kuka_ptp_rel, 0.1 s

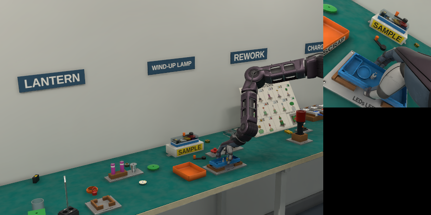R joints 82 31 -135 90 -138 68 -14, 524 -232 38, 26 9 -96, 33 -94 0, 51, tips 12 8 104, 20 71 106, 5 71 105, -9 36 47, -18 35 43. Torso joints 751. Base. Camera 1146 1350 737, -20 -95 -25, -98 22 -3

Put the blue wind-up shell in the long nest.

PTP_REL {A1 0.01, A2 0.09, A3 -0.04, A4 0.26, A5 -0.11, A6 0.12, A7 0.16}
GRIP(35.7)
